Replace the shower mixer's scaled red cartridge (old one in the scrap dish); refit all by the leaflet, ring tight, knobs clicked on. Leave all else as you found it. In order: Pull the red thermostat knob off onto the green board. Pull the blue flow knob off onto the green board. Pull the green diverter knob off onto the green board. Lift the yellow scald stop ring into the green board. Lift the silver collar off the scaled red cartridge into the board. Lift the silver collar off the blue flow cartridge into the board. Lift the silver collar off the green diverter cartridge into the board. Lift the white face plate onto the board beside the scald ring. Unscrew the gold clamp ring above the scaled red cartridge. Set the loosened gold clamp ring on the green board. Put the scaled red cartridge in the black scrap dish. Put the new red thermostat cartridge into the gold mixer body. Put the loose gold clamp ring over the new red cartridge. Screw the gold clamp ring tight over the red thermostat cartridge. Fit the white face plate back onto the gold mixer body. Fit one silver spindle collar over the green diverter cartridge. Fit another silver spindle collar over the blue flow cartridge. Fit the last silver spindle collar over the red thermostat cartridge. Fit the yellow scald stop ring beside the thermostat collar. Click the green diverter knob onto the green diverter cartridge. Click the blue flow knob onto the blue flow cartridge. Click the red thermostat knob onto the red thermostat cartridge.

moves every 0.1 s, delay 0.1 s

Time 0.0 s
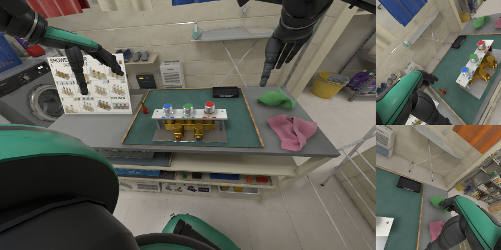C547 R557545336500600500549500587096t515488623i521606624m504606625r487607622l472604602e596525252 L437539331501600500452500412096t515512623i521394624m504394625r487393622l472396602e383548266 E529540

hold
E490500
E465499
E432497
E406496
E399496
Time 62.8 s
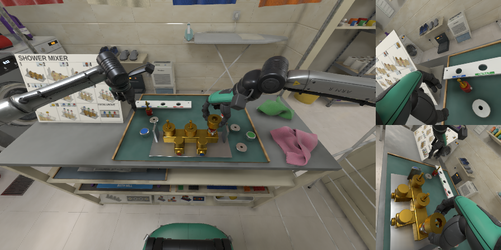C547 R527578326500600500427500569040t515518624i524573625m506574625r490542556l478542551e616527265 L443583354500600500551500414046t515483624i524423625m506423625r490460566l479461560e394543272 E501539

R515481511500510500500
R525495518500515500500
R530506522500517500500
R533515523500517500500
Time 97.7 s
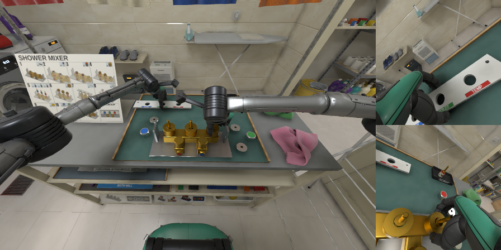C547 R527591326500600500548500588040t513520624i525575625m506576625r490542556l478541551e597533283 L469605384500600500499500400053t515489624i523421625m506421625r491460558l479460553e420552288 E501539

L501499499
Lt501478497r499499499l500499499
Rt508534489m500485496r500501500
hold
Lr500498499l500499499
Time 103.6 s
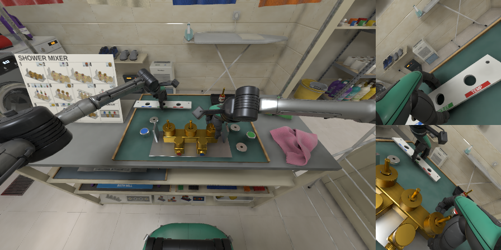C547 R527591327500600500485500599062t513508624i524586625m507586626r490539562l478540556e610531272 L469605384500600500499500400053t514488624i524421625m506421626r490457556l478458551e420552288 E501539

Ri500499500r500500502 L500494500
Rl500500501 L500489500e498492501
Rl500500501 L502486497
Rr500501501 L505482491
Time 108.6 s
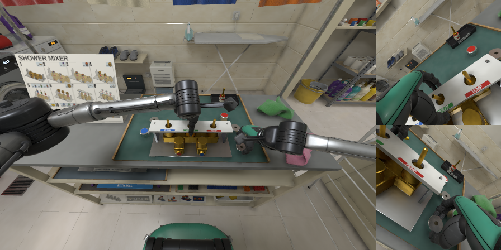C547 R556605315500600500499500600032t515522624i524569626m506569625r490540558l479540553e627536245 L505587327498600501500501400057t515491624i524419625m506419626r490457556l478458551e421547289 E501539

Lt500504500i500495500m500495500
Lt500507500i500491500m500491500r500501502l500501501
Rr500501499l500501499 Lt500505500m500492499r500502506l500502505
Lr500502504l500502504
Lr500502507l501501506
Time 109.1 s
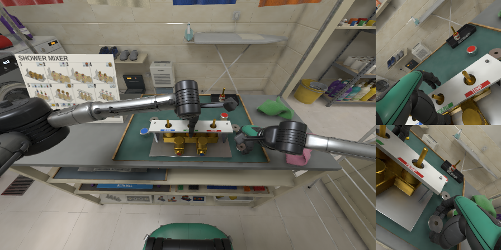C547 R556605315500600500499500600032t515522624i524569626m506569625r490541557l479541552e627536245 L505587327498600501500501400071t515497624i524411625m506411626r490458558l478460552e421547289 E501539

Rr500502499
Lr500500504l501500504
Lm500501500r500500502
hold
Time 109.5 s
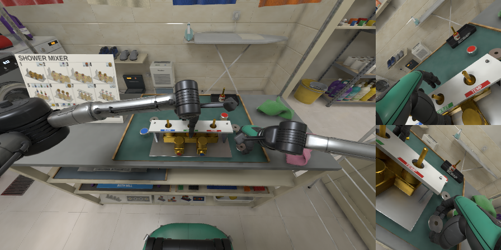C547 R556605315500600500499500600032t515522624i524569626m506569625r490543556l478542551e627536245 L505587327498600501500501400073t515497624i524410625m506409625r490460565l479461559e421547289 E501539

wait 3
R500498500
R500496500t501521495i499488497m500491497r499500500
R500492500 L500498500
R500489500 L500495500
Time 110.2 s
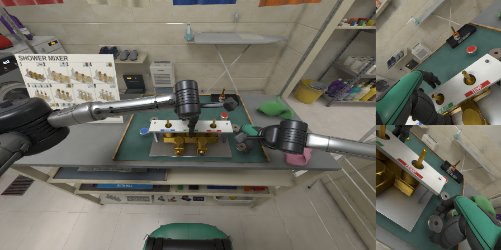C547 R556605315500600500499500600032t515522624i524569626m506569625r490543556l478542551e627536245 L505587327498600501500501400073t515497624i524410625m506410625r490460566l479461559e421547289 E501539

R499483500500499500500t502520495i498489497 L500491500
R497476500500497500500 L499487500t500497500i500503500m500503500
R494466501500495500500 L494483503t500495500i500505500m500505500
R490459502500493500500t502519495 L486481509500501500500m500505500
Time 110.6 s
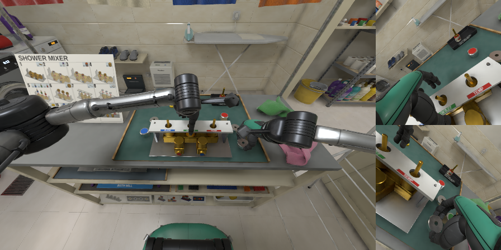C547 R556597315499600500497500600032t515521624i524569626m507569625r490543556l478542551e627534244 L505583327498600501500501400070t515496624i524411625m506411625r490460566l479461559e421546290 E501539

R483454504500492500500 L473480516500502500500t500495500i500505500m500505500
R476454506500492499500 L463481523499502499500t500496500i500504500m500504500e469489487
R471456508500492499500 L455484527499503499500t501500500i499500500m501500500e466490483
R466459509499492500500 L451489530500503499500t500495500i499503500m500503500e466493480
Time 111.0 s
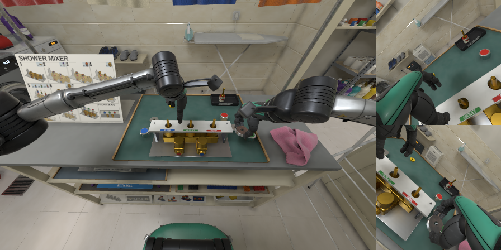C547 R548579317500600501486499599032t515521624i524569626m507569625r490543556l478542551e626530247 L494575334499600501498500400059t515490624i524417625m506417625r490460566l479461559e413542287 E501539

R462464510499491500500 L450497530500503500500t500498500i500501500m500501500e469498479
R458468510500491500500 L451506530500503500500t500495500i500503500m500503500e473501479
R454475511500492500500 L455518527500503500500t500499500i501500500m500499500e477505480
R451482512500492501500e467482537 L459529524t500501500m500499500
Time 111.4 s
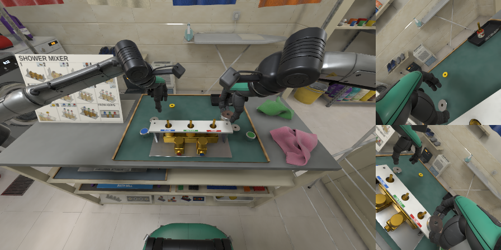C547 R533565321500600500474500597032t515521624i524569626m507569625r490543556l478542551e619523261 L474575346499600500493500400054t515487624i524419625m506419625r490460566l479461559e401541279 E501539

R450493513500492501500 L469539518500502500500t500501500m500499500
R452503512501492500500 L478544513500503499500
R459516510501492500500 L488539507
R468526507501493501500 L495530502501501500500
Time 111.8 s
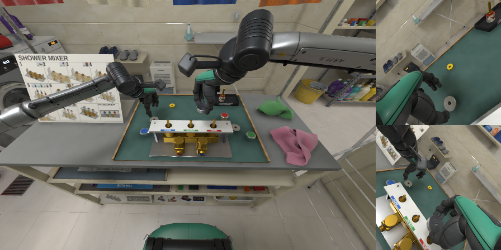C547 R513563326500600500464500593032t515521624i524569626m507569625r490543556l478542551e605518275 L463591353500600500489500401055t515488624i524418625m506418625r490460566l479461559e395545273 E501539

R481529504500494501500 L499516500
R492525502500496501500
R498515501
R500506500501499501500
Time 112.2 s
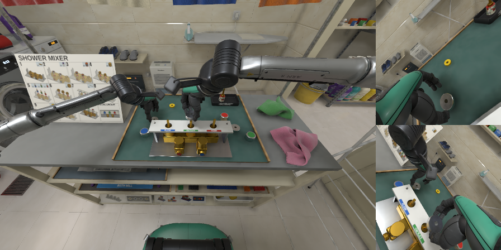C547 R506572328500600499457501590032t515521624i524569626m507569625r490543556l478542551e598522281 L462597354500600500489500401055t515488624i524418625m506418625r490460566l479461559e395549271 E501539

hold
hold
hold
R500505498500500499500 L500508500
R500510498 L500515500t500497500i500503500m500503500
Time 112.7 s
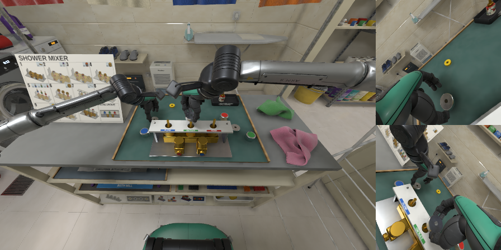C547 R506574328499600500456499590032t515521624i524569626m507569625r490543556l478542551e599523281 L462597354500600501489501401055t515488624i524418625m506418625r490460566l479461559e395549271 E501539

R500514498 L500520499499501499500t500495500i500505500m500505500
R500515499 L500518499
R500514499 L500512499t500496500i499505500m500505500
R500512499t502515497i498492498m500494498 Lt500496500i500505500m500505500
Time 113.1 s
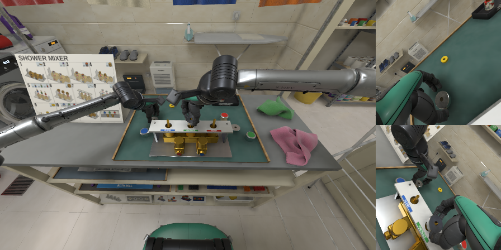C547 R506579327500600500456500590032t515521624i524569626m507569625r490543556l478542551e599525281 L462603354500600500488500401047t515484624i524422625m506422625r490460566l479461559e395551271 E501539

R500510500t501505499i499497499m500498499 Lt500496500i500505500m500505500
R500510500t500499500i500501500m500501500 Lt500496500i500505500m500505500
Rm500501500 Lt500496500i500505500m500505500
R500503499t500498500i500502500m500502500 L500500500t500495500i500505500m500505500
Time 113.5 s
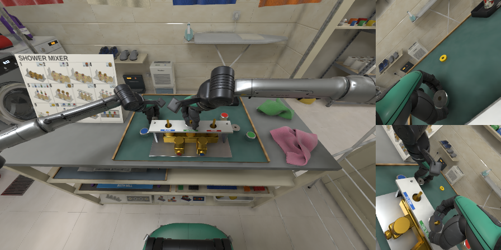C547 R506583327500600500456500590035t516520624i524570625m507569625r490543556l478542551e598527282 L462605354500600500488500401037t515480625i524428625m506428625r490460566l479461559e395551271 E501539

Rt500498500i500503500m500503500 Lt500499500i500501500m500501500
Rt500495500i500508500m500507500r500499501l500499501 Lt500491498i499503499m500503499r500500499l500500499
R500501500499500500500t500490500i500514500m500513500r500497503l500499504 Lt501484496i499506498m500506497r500500497l500500497
Rt500493500i500514500m500514500r500498506l500499503 Lt501480495i499509498m500508497
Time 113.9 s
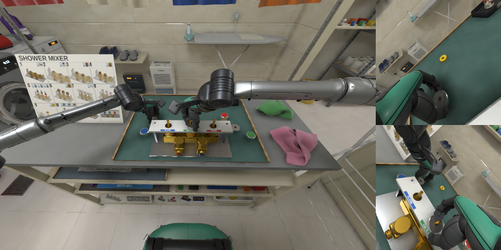C547 R506584327500600501456500590040t515517624i524572625m506573625r490542556l478541551e598527282 L462605354500600500488500401035t515480625i524430626m506429626r490460566l479461559e395552271 E501539

Rt500497500i499512499m500511499l501499506 Li499509498m500509497r500500497
Rm500503500l501499504 Li499510498m500510497r500500497l501499498
R500500500t500501500i499503500m500497500r500500502l501499504 Ll501499498
Ri500496501r500500502 L500499500t502482496r500500497l501499498
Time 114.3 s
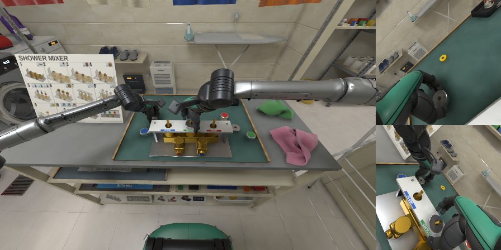C547 R506584327500600500456500590061t515511624i523587625m507586625r490540562l478540557e598527282 L462605354500600500488500401033t515478624i524431625m506429625r490460562l479460556e395552271 E501539

R500497500i500494501m500497500r500500502 L500498500r500500497l500500498
R500495500r500500502l500500501 L500496500
R500491500m500499500r500500502 L500493500r500499498l500500498e499494501
R501487500 L500489499
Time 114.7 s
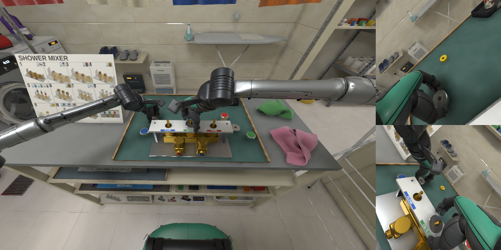C547 R506584327500600500456500590056t515511624i523583626m506583625r490540564l479539559e598527282 L462604354500600500488500401033t515478624i524431625m507430625r490460559l479460554e395551271 E501539

R505482501500502500500 L502483498500501500500
R511478503500505500500 L504477495500502500500r499499499l500499499
R525479506500507500500 L509470489500504500500
R540483510500509500500 L515464483500506500500
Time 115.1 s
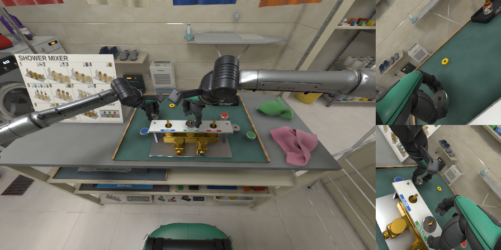C547 R508577328500600500459500591055t515511624i523582626m506582625r490540566l478539560e600524281 L463598353501600500487500401033t515478624i524431625m507430625r490459557l479459552e395549271 E501539

R551493513500510500500e528497475 L521461477500507500500r500499499l500499499
R555503514500511500500 L524461473500507500500
R555512514500511500500 L526463470500507500500
R553519513500512499500 L527467468499507500500
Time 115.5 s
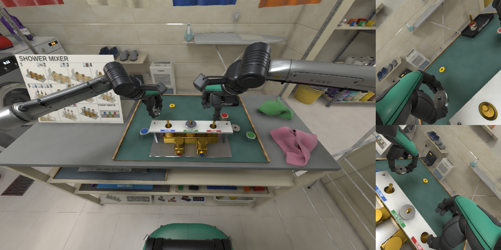C547 R526574333500600500472500596055t515511624i523582626m506582625r490540566l478539560e610524272 L470584344501600501478501402033t515478624i524431625m507430625r490458556l478458551e394545271 E501539

R551524513500512499500 L527473468499506500500
R548529512500511500500 L526481469499506500500e506491508
R542533511500510500500 L521494475499505500500
R534535509500510500500 L514504483499504500500
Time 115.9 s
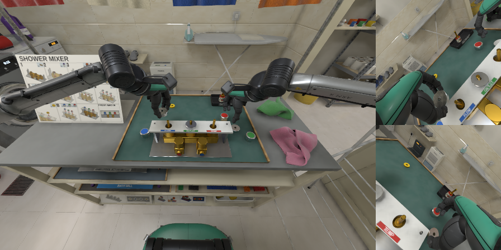C547 R547583338500600500487500599055t515511624i523582626m506582625r490540566l478539560e618529262 L481573332501600500470501405033t515478624i524431625m507430625r490458556l478458551e395541274 E501539

R522533505500508499500 L507506492
R512527503501506499500 L502503497500501500500t503481495r500499500
R504515501
R501506500500502500500
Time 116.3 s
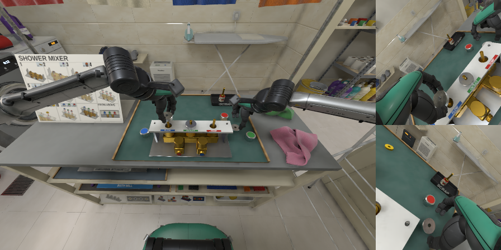C547 R556594340500600499498501600055t515511624i523582626m506582625r490540566l478539560e620533259 L484574327500600500467500406033t515478624i524431625m507430625r490458556l478458551e396541274 E501539

L500499500
hold
hold
R499507500 L500505500
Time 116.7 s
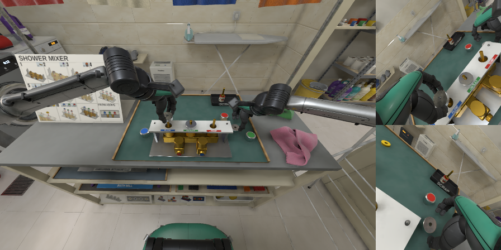C547 R557597340500600500500500600055t515511624i523582626m506582625r490540566l478539560e620534260 L484574327500600500466500406033t516478624i524431625m507430625r490457556l478458551e396541274 E501539

R499515501t500502500i500498500m500497500 L500510500
R499520502500499500500t500505500i500495500m500495500e498502504 L499514499
R499517502m500495500 L499514499
R499510501t500504500i501495500m500495500 L500513499
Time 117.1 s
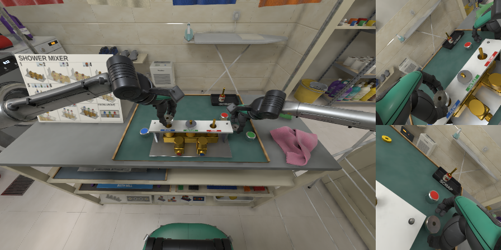C547 R557603341500600499499501600049t515514624i523579626m506578625r490540566l478539560e619535261 L484577327500600500466500406033t516478624i524431625m507430625r490457556l478458551e396542274 E501539

R500504500t500504500i501495500m500495500 L500511500t501486497i498507498m500507498
Rt500504500i500495500m500495500 L500511500t500495499i499502499m500502499
Rt500504500i500494500m500495500 L500510500t500501500i500499500m500499500
Rt500504500i500494500m500495500 Lt500501500m500499500
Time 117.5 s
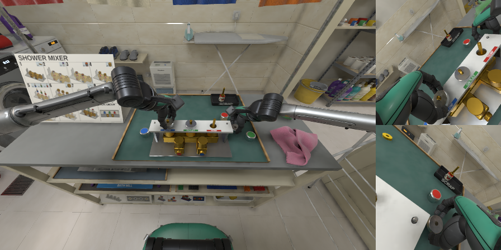C547 R557605341500600500499500600039t515519624i524573626m506572625r490540566l478539560e619535261 L484582327500600500466500406034t516478624i524430625m507429625r490457556l478458551e396544273 E501539

Rt500504500i500494500m500495500 Lt500502500i500498500m500498500
Rt500503499i500498499m500499499 Lt500502500i500497500m500498500
Rt500511498i499496499m500497499r500500498l501500498 Lt500505500i500492500m500494500r500501501l500501501
Rt501518496i499493498m500494497r500500497 L500497500t500508500i500490500m500491500r500500503
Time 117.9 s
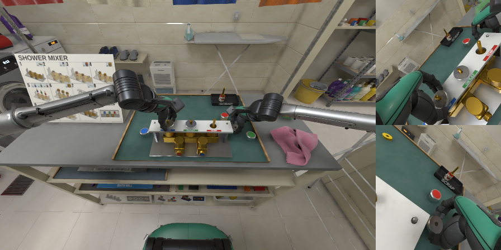C547 R557605341500600500499500600035t515519624i524570626m506570625r490540566l478539560e619535261 L484583327500600500466500406039t516481624i524427625m507427625r490457556l478458551e396545273 E501539

Rt502519496i499491498m499492497l501500497 L500494500t499507500i500491500r500501504l501502505
Rt502519496i499489498m499490497r500500497 L500490500t499504500i500496500r500502507l500501503
Rr500500497l501500497 L500486500l501502506
L500481500r500501504
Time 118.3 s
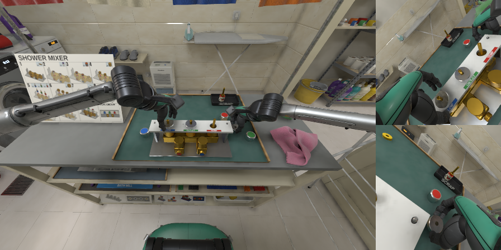C547 R557605341500600500499500600033t515522624i524569626m506570625r490540562l479539557e619535261 L484581327500600500466500406055t515488624i524418625m507418625r490459562l478460555e396544273 E501539

Rr500500497l500501498 L500479500r500500502l501501504
Rl500500498 L500486499r500500502
L500494500
Rr500501498l500501498
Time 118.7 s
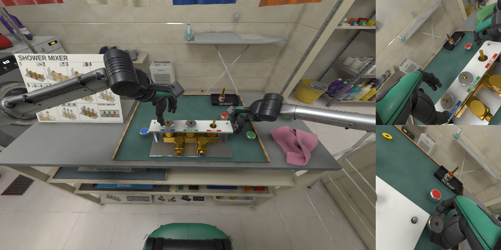C547 R557605341500600500499500600032t515521624i524569626m506569625r490540559l479540554e619535261 L484574327500600500466500406055t515488624i524418625m507418625r490460565l479461559e396542274 E501539

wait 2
Rr500501499l500501499
Li499500500
Lt500502501i499496501m499505499
Rr500501499 Lt500510501i496488501m498518489
Lt500518500i494481500m499532472
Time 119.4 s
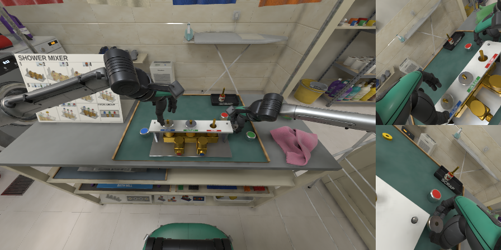C547 R557605341500600500499500600032t515521624i524569626m506569625r490541557l478541552e619535261 L484574327500600500466500406056t515489624i524418625m507418625r490460566l479461559e396542274 E501539

Lt500520498i494481498m500531458
Lt500514498i494489497m502519466
Lt500507498i497495498m501507481
Lm500502493
